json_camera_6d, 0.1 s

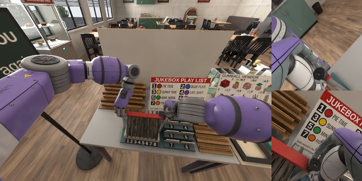R 163 132 482, -1 74 67, 12 -67 74, 25, tips 13 27 124, 22 68 125, 4 67 125, -13 63 122. L -74 113 503, 2 74 67, 39 -62 68, 25, tips 17 -27 124, 21 -68 126, 4 -66 125, -12 -63 122. Base. Head 6 42. Camera 638, 0 -74 -67
{"right": {"position": [0.163, 0.132, 0.482], "rotation": [-0.993, -0.085, 0.082, 0.118, -0.667, 0.736], "gripper": 0.025, "thumb": [0.013, 0.027, 0.124], "index": [0.022, 0.068, 0.125], "middle": [0.004, 0.067, 0.125], "ring": [-0.013, 0.063, 0.122]}, "left": {"position": [-0.074, 0.113, 0.503], "rotation": [-0.919, -0.254, 0.302, 0.394, -0.622, 0.676], "gripper": 0.025, "thumb": [0.017, -0.027, 0.124], "index": [0.021, -0.068, 0.126], "middle": [0.004, -0.066, 0.125], "ring": [-0.012, -0.063, 0.122]}, "base": [0.000, 0.000, 0.000], "head": [0.107, 0.739]}

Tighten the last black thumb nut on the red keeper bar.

{"right": {"position": [0.164, 0.132, 0.481], "rotation": [-0.938, -0.233, 0.256, 0.346, -0.631, 0.694], "gripper": 0.010, "thumb": [0.019, 0.037, 0.122], "index": [0.021, 0.060, 0.123], "middle": [0.004, 0.062, 0.123], "ring": [-0.013, 0.063, 0.122]}, "left": {"position": [-0.074, 0.114, 0.502], "rotation": [-0.796, -0.407, 0.448, 0.605, -0.533, 0.592], "gripper": 0.009, "thumb": [0.011, -0.039, 0.121], "index": [0.021, -0.061, 0.124], "middle": [0.004, -0.064, 0.124], "ring": [-0.012, -0.063, 0.122]}, "base": [0.000, 0.000, 0.000], "head": [0.106, 0.738]}
